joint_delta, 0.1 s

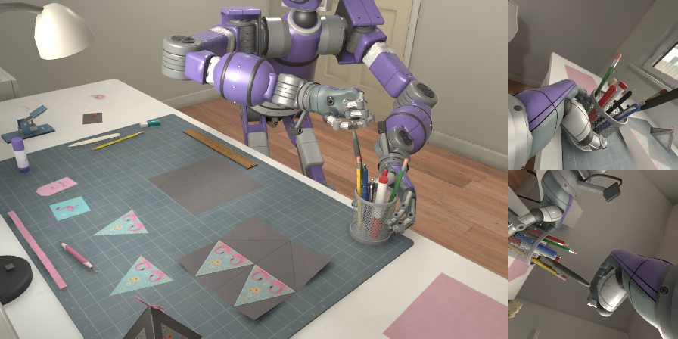R joints 132 43 -101 100 160 35 -151, 740 -98 230, 98 -21 0, 20 97 15, 0, tips 18 39 107, 19 51 108, 6 45 63, -10 43 56. L joints 100 18 -69 67 13 -24 128, 773 -48 55, 40 -85 -34, -90 -43 0, 73, tips 15 -5 125, 21 -93 126, 4 -93 125, -13 -92 121. Torso joints 237. Camera 1453 -457 559, -85 20 -48, 22 98 1

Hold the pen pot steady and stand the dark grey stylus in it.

R497489480489466508535500t500505498i502493494m500500500r500500500 L502501499503503497500485t500489500i500503500m500505500r500502500 T499
